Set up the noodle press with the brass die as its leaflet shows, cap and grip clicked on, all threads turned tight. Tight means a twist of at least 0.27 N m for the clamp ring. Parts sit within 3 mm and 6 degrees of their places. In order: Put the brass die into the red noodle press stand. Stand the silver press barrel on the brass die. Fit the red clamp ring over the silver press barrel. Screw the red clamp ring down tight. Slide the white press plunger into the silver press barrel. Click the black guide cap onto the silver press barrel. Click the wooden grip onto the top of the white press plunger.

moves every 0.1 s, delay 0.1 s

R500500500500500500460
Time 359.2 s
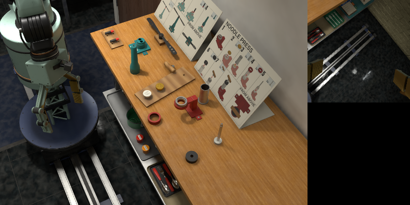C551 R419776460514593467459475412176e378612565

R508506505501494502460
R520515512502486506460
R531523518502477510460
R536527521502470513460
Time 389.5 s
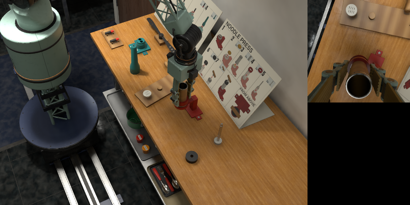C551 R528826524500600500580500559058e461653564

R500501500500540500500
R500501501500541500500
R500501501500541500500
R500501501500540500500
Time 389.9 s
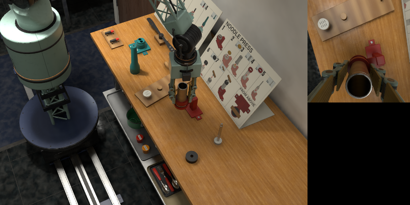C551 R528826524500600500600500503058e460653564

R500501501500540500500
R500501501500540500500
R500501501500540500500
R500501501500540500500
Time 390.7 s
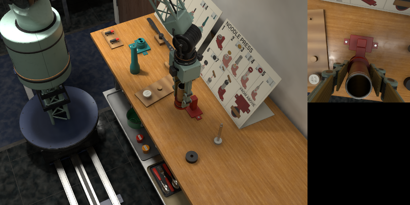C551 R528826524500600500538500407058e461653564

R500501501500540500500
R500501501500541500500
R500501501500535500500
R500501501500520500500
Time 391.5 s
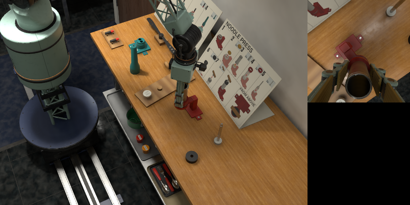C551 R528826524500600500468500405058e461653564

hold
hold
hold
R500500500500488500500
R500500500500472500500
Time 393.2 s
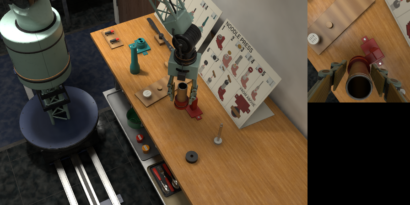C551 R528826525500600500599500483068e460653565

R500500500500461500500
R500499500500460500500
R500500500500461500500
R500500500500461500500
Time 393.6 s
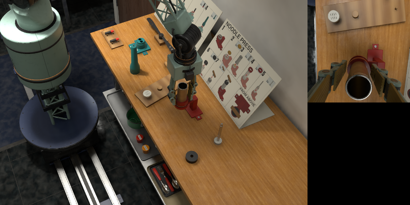C551 R528826525500600500591500542068e460653565

R500500500500461500500
R500499500500460500500
R500500500500461500500
R500500500500461500500
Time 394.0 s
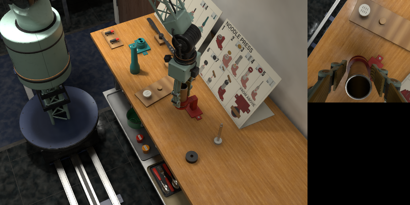C551 R528826525500600500550500587068e460653564

R500500499500460500500
R500500499500460500500
R500500500500461500500
R500500500500461500500
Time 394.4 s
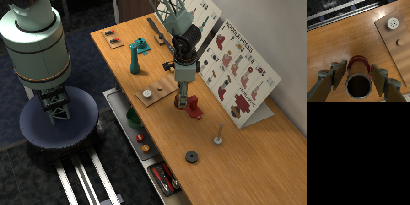C551 R528826524500600501491499600068e460653564

R500499500499461500500
R500500500499461500500
R500500501500461500500
R500500500500464500500
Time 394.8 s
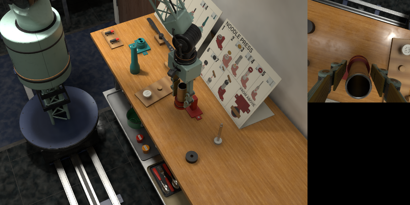C551 R528826525500600500436500577068e460653565

R500500500500478500500
R500500500500492500500
hold
R500500500500501500477
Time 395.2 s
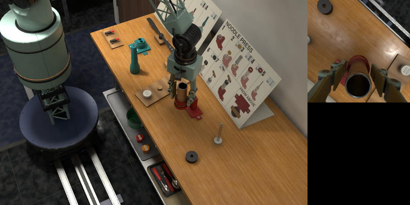C551 R528826525500600500413500550068e460653565

hold
hold
hold
R500500500500503500500
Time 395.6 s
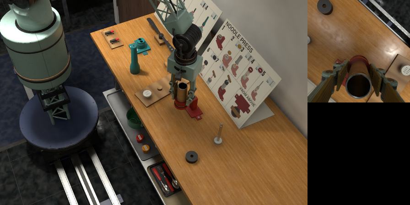C551 R528826525500600500414500550057e460653565

R500500500500517500500
R499500500500532500500
R499500500500539500500
R499500500500540500500
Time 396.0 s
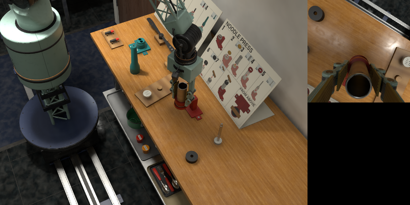C551 R528826524500600500429500570057e460653565

R499500500500539500500
R499500500500539500500
R499500500500540500500
R499500500500540500500
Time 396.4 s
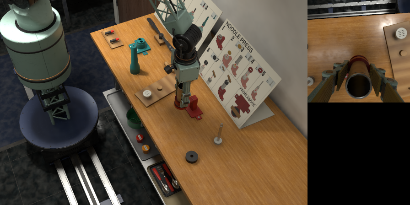C551 R528826524500600500482500598057e460653565

R499500501500540500500
R499500501500539500500
R499500501500539500500
R499500501500540500500
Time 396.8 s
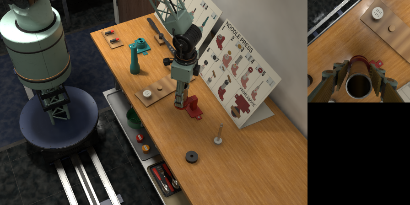C551 R528826524500600500541500591057e461653564

R499500501500540500500
R499500501500539500500
R499500501500539500500
R499500501500540500500
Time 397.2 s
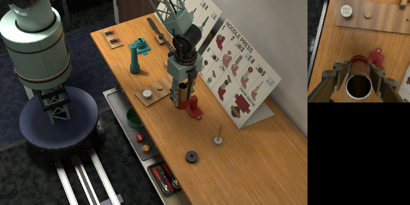C551 R528826524500600500586500552057e461653564

R500500501500540500500
R500500501500540500500
R500500501500540500500
R500500501500540500500
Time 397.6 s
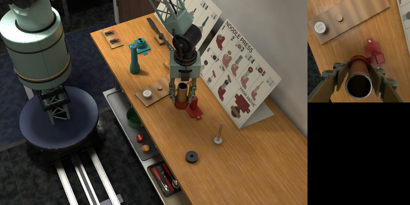C551 R528826524500600500600500493057e461653564

R500500501500539500500
R500500501500539500500
R500500501500540500500
R500500501500540500500
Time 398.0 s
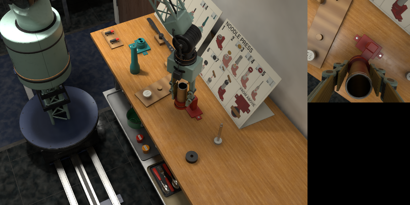C551 R528826524500600500578500438057e461653564

R500500501500540500500
R500500501500539500500
R500500501500539500500
R500500501500539500500
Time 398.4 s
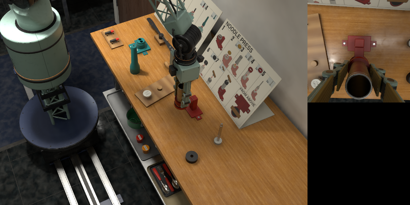C551 R528826524500600500528500404057e461653564

R500500501500540500500
R500500501500534500500
R500500500500518500500
hold
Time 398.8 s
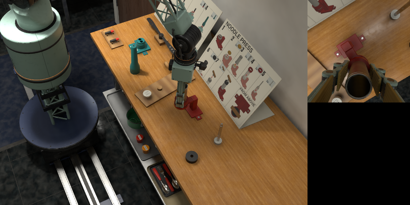C551 R528826524500600500472500404057e461653564

hold
R500500501500500500511
hold
hold
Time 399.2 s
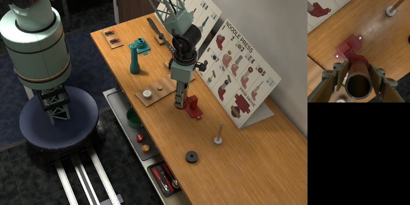C551 R528826524500600500468500405058e461653564

hold
R500499499500498500500
R500499499500486500500
R500500500500471500500
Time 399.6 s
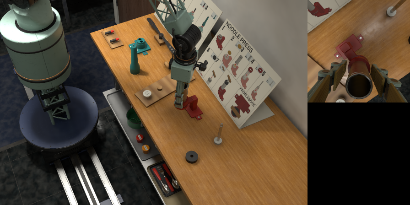C551 R528826524500600500471500404068e461653564

R500500500500462500500
R500500500500460500500
R500500500500460500500
R501500500500460500500
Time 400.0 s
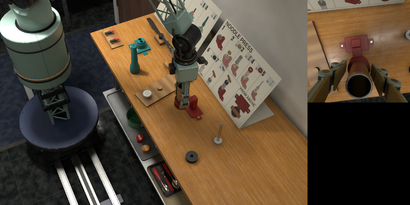C551 R528826524500600500527500404068e460653564

R500500500500461500500
R500500500500461500500
R500500500500461500500
R500500500500461500500
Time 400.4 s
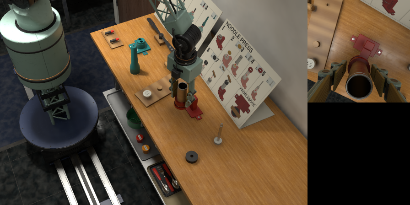C551 R528826524500600500577500437068e461653564

R500500500500461500500
R500499500500461500500
R500499500500460500500
R500500500500461500500
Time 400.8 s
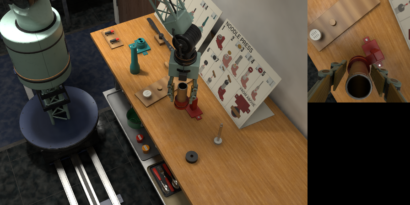C551 R528826525500600500600500492068e460653565

R500500500500461500500
R500500500500460500500
R500500500500460500500
R500500500500461500500
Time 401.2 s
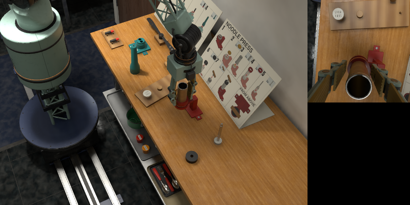C551 R528826525500600500586500551068e460653565

R500500500500461500500
R500499500500461500500
R500500500500461500500
R500500500500460500500
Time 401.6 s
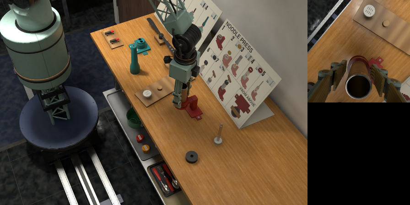C551 R528826525500600500542500591068e460653564

R500500500500460500500
R500500500500461500500
R500500500500461500500
R500500500500461500500
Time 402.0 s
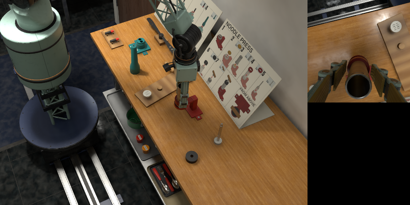C551 R528826525500600500483500599068e460653564

R500500500500460500500
R500500500500460500500
R500500500500461500500
R500499500500465500500
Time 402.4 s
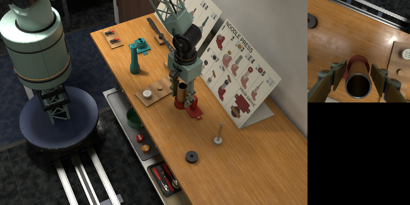C551 R528826525500600500430500571068e460653564

R500499500500479500500
hold
hold
R500500500500501500477
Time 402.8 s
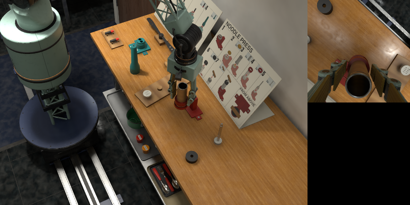C551 R528825525500600500413500550068e460653565

hold
hold
hold
hold
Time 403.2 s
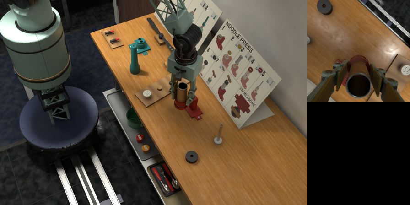C551 R528825525500600500414500551058e460653565

R499500500500500500500
R499500500500504500500
R499501500500518500500
R499501500500533500500
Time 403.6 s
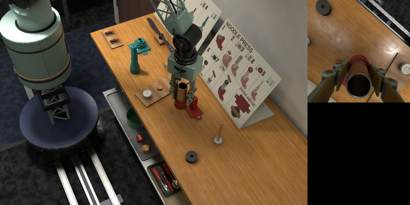C551 R528825525500600500417500555058e460653565

R499501500500539500500
R499501500500540500500
R499501500500540500500
R499501500500541500500
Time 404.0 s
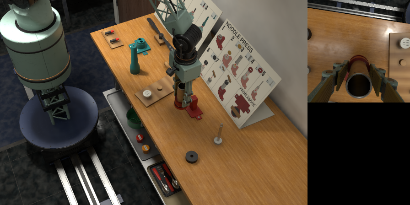C551 R528826524500600500461500592058e460653564

R499501500500540500500
R499501500500540500500
R499501501500540500500
R499501501500540500500
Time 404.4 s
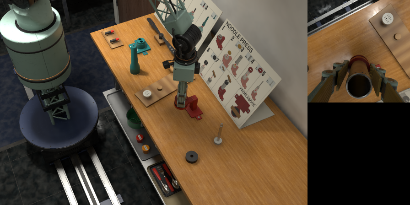C551 R528826524500600500521500598058e460653564

R499501501500540501500
R499501501500540501500
R499501501500540500500
R499501501500540500500
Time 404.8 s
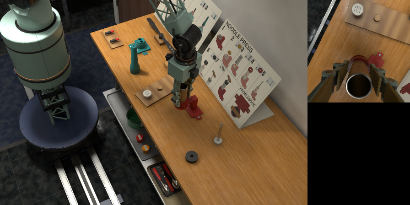C551 R528826524500600500573500569058e460653564

R499501501501540501500
R500501501501540501500
R500501501500540500500
R500501501500540500500
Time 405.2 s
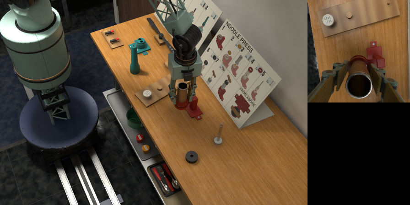C551 R528826524500600500599500515058e460653564

R500501501501540500500
R500501501501540500500
R500501501500540500500
R500501501500540500500
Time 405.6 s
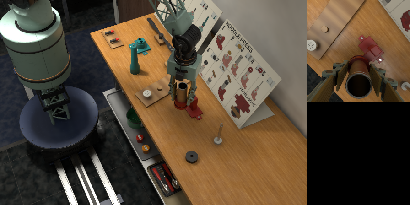C551 R528826524500600500590500455058e460653564

R500501501501540500500
R500501501501539500500
R500501501500539500500
R500501501500540500500
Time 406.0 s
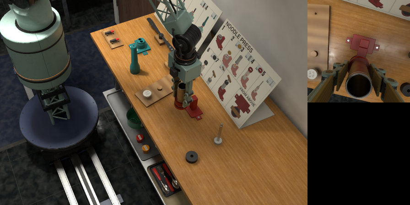C551 R528826524500600500549500413058e460653564

R500501501501540500500
R500501501500540500500
R500501501500540500500
R500501500501532500500
